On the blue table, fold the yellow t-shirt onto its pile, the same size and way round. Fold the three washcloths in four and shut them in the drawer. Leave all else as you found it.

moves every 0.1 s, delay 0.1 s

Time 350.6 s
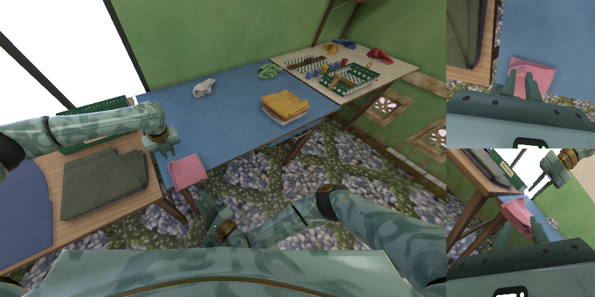C555 R479636298433505574538416540040e573598279 L448627335497600504588500547016e391556292 E500554

R515495503483502508500 L508510502
R515495503483503507500 L506510502501500499500e505504502
R515495503483503507500 L506511502502500498495e502504500
R515495502484503507500 L504512502502500497500
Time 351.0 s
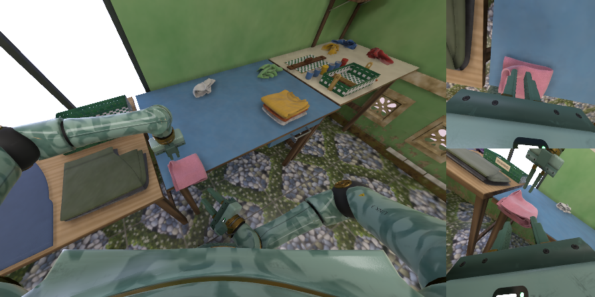C555 R485634300434517573548435558040e582594280 L451632337498600504588499547011e395558294 E500554

R514495502484504507500 L503512501502500496500
R514495503484504507500 L503511501503500496500
R515495503484505507500 L502510500503500496500
R515495503483506507500 L501507500502500496500
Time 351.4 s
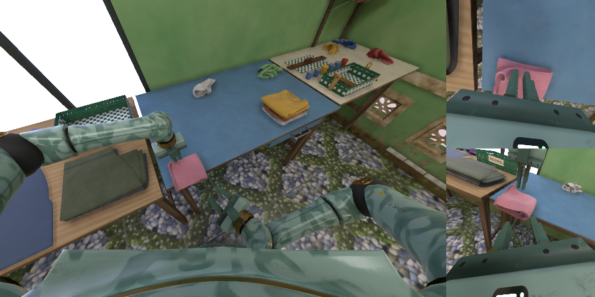C555 R492632301436528571558457569040e591591280 L453637337504600508588493547011e395561292 E500554

R515495502483506507500e517489500 L500505499501500497500
R515495502484506506500 L497504498502500498500
R515495503485506506500 L494504497502500498500
R515495503484507506500 L492503496501500498500
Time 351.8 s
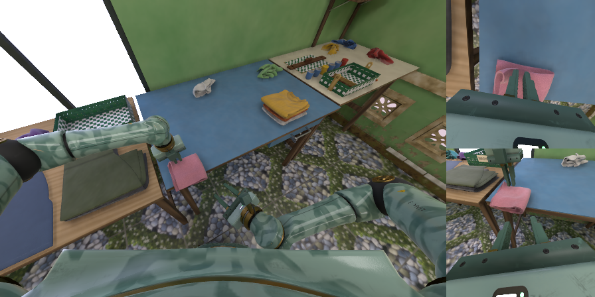C555 R499630302439539568568481571040e599586279 L452639337508599510588488547011e393563290 E500554

R515495503484508506500 L492502495501500498500
R515495503485508506500 L492502496
R515495503485508506500 L492503496500500499500
R515495503485509505500 L492503496
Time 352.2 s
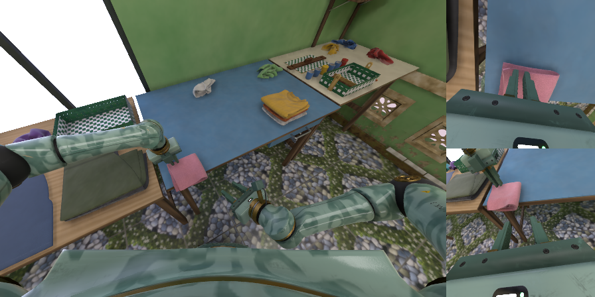C555 R506628303442549565576505565040e606582277 L449641335510599511587486547011e389564287 E500554

R515495503485509505500 L492502496
R514496502485509505500 L493501496
R515496502485510505500 L493501496
R515495503485511504500 L493502497
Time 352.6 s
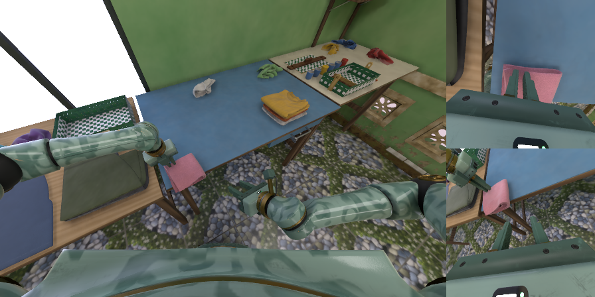C555 R512626305446559560583526550040e612577276 L445641334511599511587485547011e387564284 E500554

R515495503485511504500 L494501497
R515495503486511504500 L494500498
R514495503486511503500 L495500498
R515495503486512503500 L496500497500500501500
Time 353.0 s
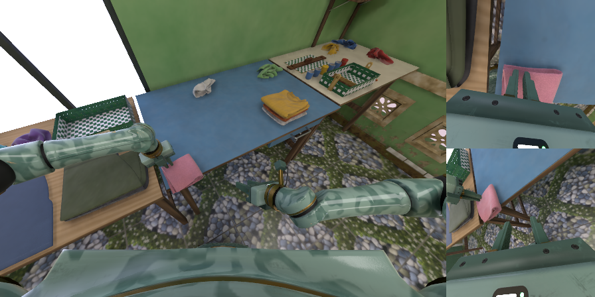C555 R519624306451569554587540528040e616573274 L443642333511599511587485547011e385563283 E500554

R515495503487513503500 L496500498499500502500
R515495503487513503500 L497499499499500502500
R515496503487513502500 L498498499499500502500
R515496503487513502500 L498495499498498502500
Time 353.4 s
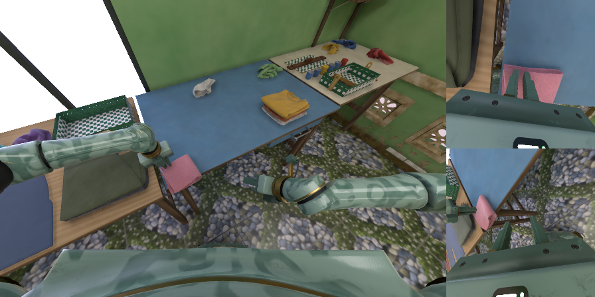C555 R526622307457577548588548501040e620568273 L441642332508599510587488547011e384563282 E500554

R515495503487513502500e506485502 L499493500498497503504
R515495503488513502500 L499491500498496503500
R515496503488514501500 L499489500497494503503
R515496503488515501500 L499487501497493503500
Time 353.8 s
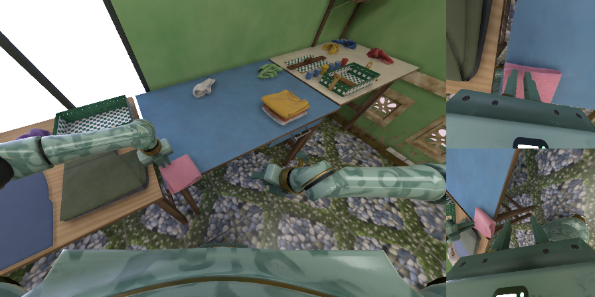C555 R532620309463584541583549475040e623562273 L441638332504600507585493552018e385561284 E500554

R515495503489515501500 L500487500498492503504
R515495503489514500500 L500486500498492502500
R515495503489515500500 L500486500498492502500
R515495503489515499500 L500487501498492501500
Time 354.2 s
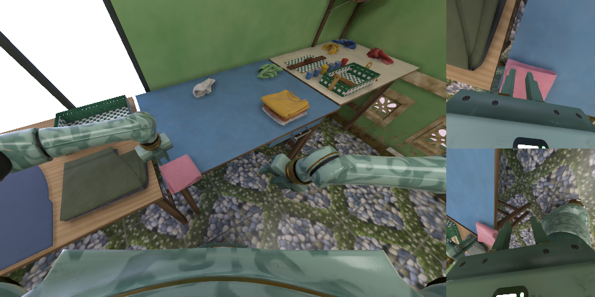C555 R539618310470590533574544448040e624558273 L440632332500600504578498562022e386558286 E500554

R515495503490515499500 L500487501499492500506
R515496503490516499500 L500487501499492500500
R515496502490516499500 L500487500499492500500
R515495503491516498500 L501487501499492500500
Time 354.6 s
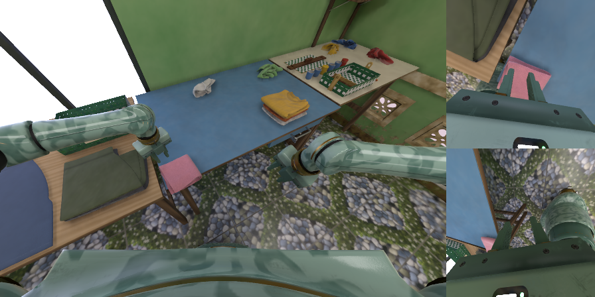C555 R546616311478594525558534426040e626554273 L440627333499600502570499571028e386555287 E500554

R515495503491516498500 L501488501500491500505
R515495503491516498500 L502487502500491500500
R515496503492516497500 L502486502499491499500
R515496503492516496500 L503486502499490499500
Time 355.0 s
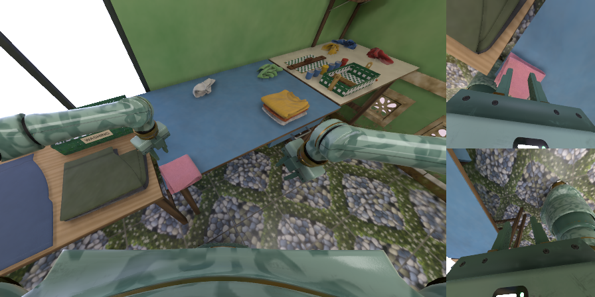C555 R552614313485597517539521410040e626551273 L441621333499600501560500580033e386552288 E500554

R515495503492517496500 L503486502500490500505
R515495503493517496500 L503486503500490500500
R516495502493517496500 L503486503499490500500
R516496502493517496500 L504486503499489500500
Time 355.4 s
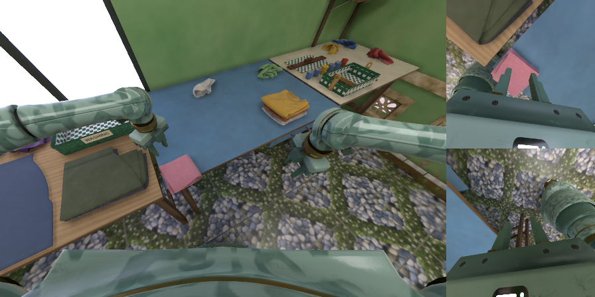C555 R559612314493599508515509402040e626548275 L442615335499600501547500588038e386549289 E500554

R514496503494516495503 L504486503500489500504
R511497502495512496500 L503489502500492499500
R507497501497507497500 L501493501499495499500
L500496500
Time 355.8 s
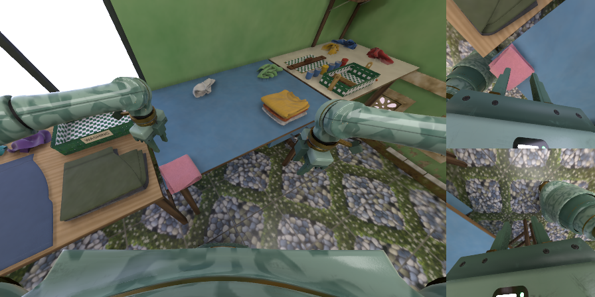C555 R565611315499600501494500400043e626545276 L444610336500600500534500594042e387545291 E500554

hold
R500500500500500500500
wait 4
B501500499
B502499499
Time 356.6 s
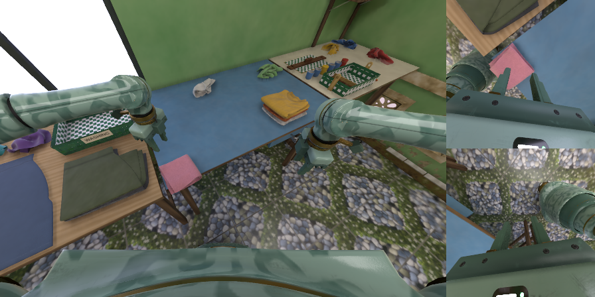C555 R565610315500600500492500400043e625545276 L444609336500600499533501594042e387545291 E500554

B503498499
B505497498
B506496498
B507496498
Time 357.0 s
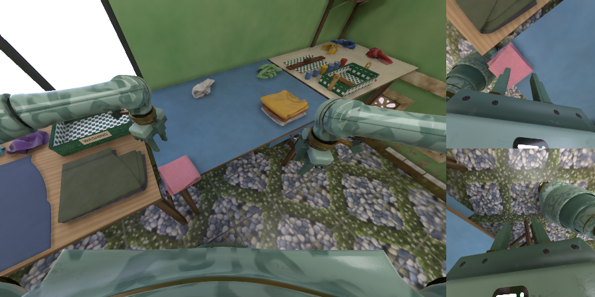C555 R565610315500600500492500400043e626545276 L444609336500600499533501594042e387545291 E500554

B509495497
B510494497
B510494497
B512493496
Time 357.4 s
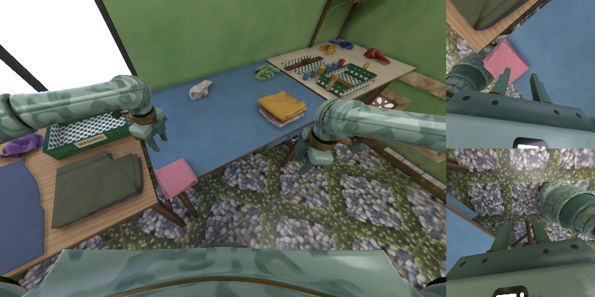C555 R565610315500600500492500400043e626545276 L444610336500600499533501594042e387545291 E500554

B513492496
B514492496
B515491495
B516490494
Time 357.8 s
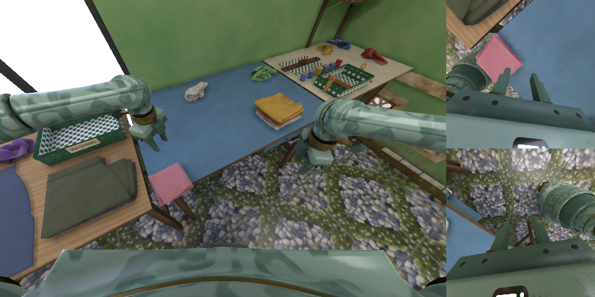C555 R565610315500600500492500400043e625545276 L444609336500600499533501594042e387545291 E500554

B517490494
B518490494
B519489494
B520488494
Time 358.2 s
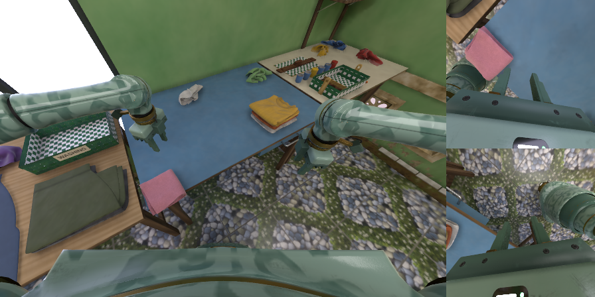C555 R565610315500600500492500400043e625545276 L444609336500600499533501594042e387545291 E500554

B521487494
B522487493
B523487493
B523486492
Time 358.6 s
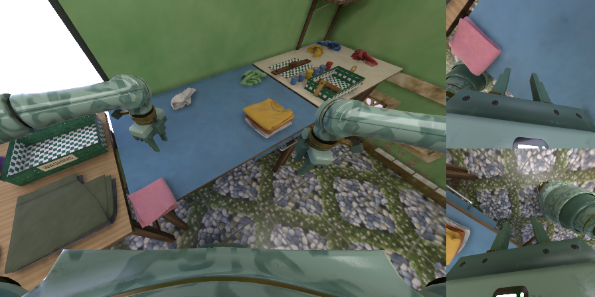C555 R565610315500600500492500400043e625545276 L444609336500600499533501594042e387545291 E500554

B524486492
B525485492
B525485492
B526485492
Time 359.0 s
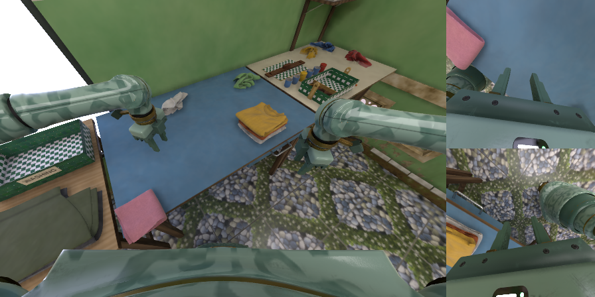C555 R565610315500600500492500400043e626545276 L444609336500600499533501594042e387545291 E500554

B526484492
B527484491
B528484491
B528483491
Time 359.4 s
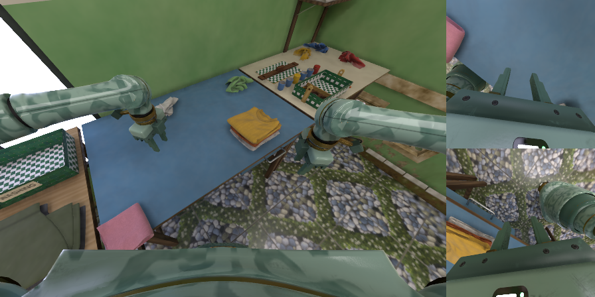C555 R565610315500600500492500400043e625545276 L444609336500600499533501594042e387545291 E500554

B528483491
B528483491
B529483491
B529483491
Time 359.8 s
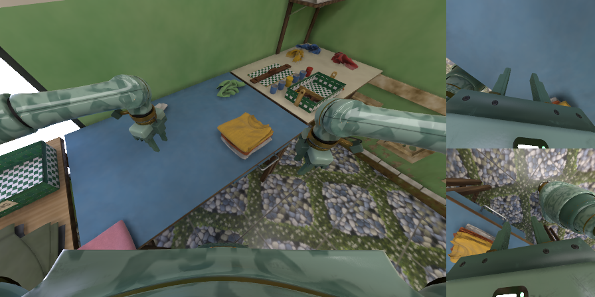C555 R565610315500600500492500400043e625545276 L444609336500600499533501594042e387545291 E500554

B529483490
B529482490
B529482491
B529483491
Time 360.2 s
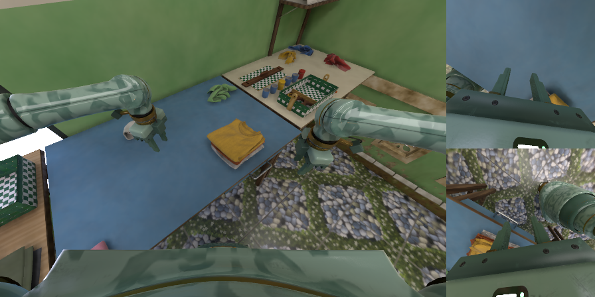C555 R565610315500600500492500400043e626545276 L444610336500600499533501594042e387545291 E500554

B529483490
B530482491
B530482491
B529483491
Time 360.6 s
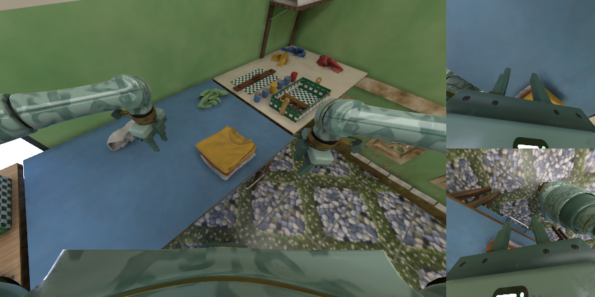C555 R565610315500600500492500400043e626545276 L444609336500600499533501594042e388545291 E500554

B528483491
B528483491
B528483491
B528484491
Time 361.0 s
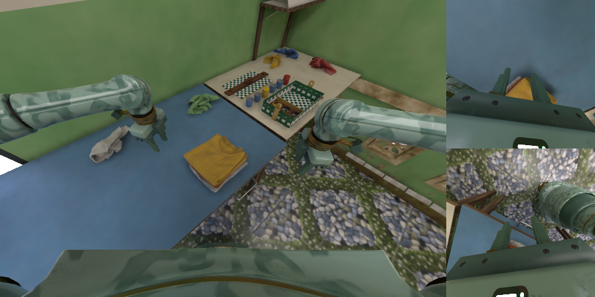C555 R565610315500600500492500400043e626545276 L444609336500600499533501594042e387545291 E500554

B527484491
B526484491
R500499499 B526484492
B526485492
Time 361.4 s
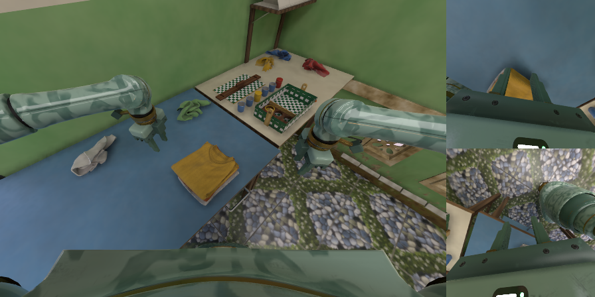C555 R565610315500600500492500400043e626545276 L444610336500600499533501594042e387545291 E500554

B525485492
B524486492
B524486492
B523486493
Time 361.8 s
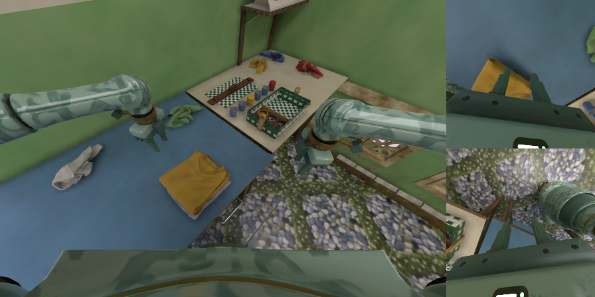C555 R565610315500600500492500400043e625545276 L444610336500600499533501594042e387545291 E500554

B522487493
B521488493
B520488493
B519488494
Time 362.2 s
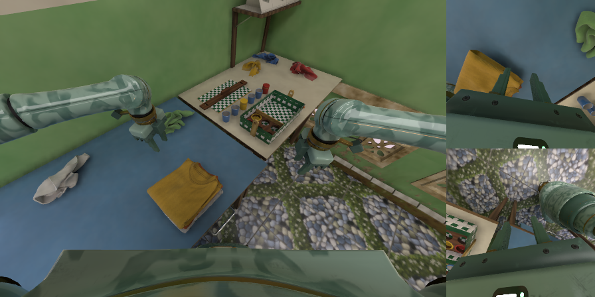C555 R565610315500600500492500400043e625545276 L444610336500600499533501594042e387545291 E500554

B519489494
B518490494
B516490495
B515491495
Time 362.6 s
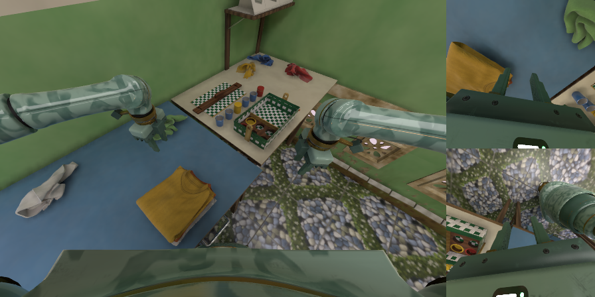C555 R565610315500600500492500400043e625545276 L444610336500600499533501594042e387545291 E500554

B515492495
B514492496
B512492497
B511493497
